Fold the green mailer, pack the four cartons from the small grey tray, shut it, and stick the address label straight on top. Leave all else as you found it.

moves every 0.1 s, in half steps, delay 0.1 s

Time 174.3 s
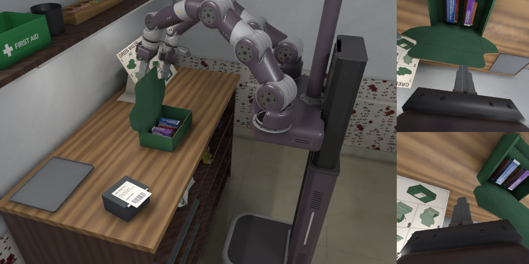C535 R456684623474596487530495405000e526594605 L442651566468594511467500406000e514577519

hold
hold
L496516500
L490534502
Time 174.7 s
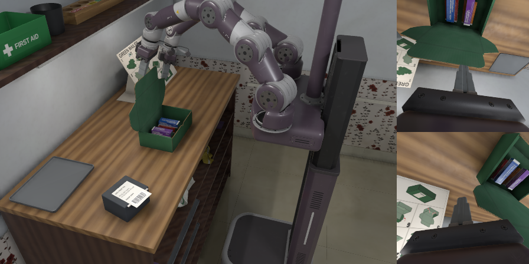C535 R456683623474596487530495405000e526594605 L441651566468594511467500406000e514577519

L504536497
L524526490501498503500
R504496497 L551522482
L568530475
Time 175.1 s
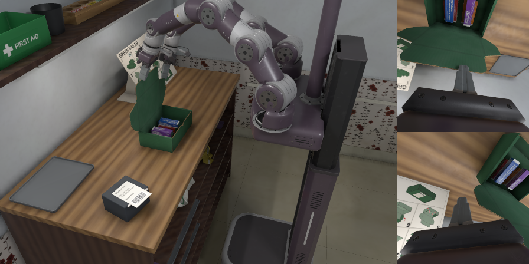C535 R456683623474596487530495405000e526594605 L443656565466593512468500405000e514578519

L567548477
L556564480
L544580485
L530576491
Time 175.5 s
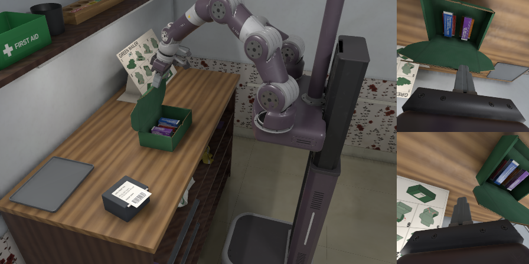C535 R457683623474596487530495405000e526595605 L456664560466593512468500405000e520573517

L514572496
L498568499
L484558505
L474548507
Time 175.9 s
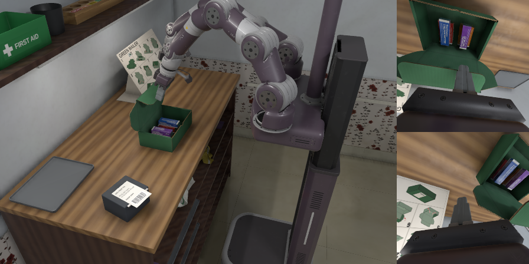C535 R456683623474596487530495405000e526594605 L457679560467594511468500405000e517578520

L466536509
L463528510
L465518511
L474508507
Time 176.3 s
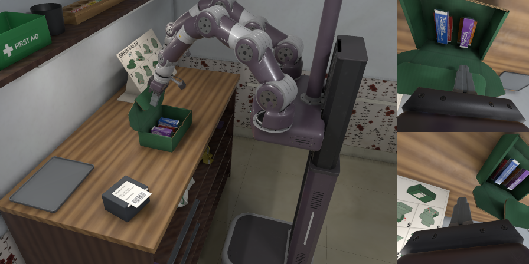C535 R456683623474596487530495405000e526594605 L450686563467594511468500405000e511586523

L514502494
L553500474501502498500
L555494439504502493500
L535488408506506485500
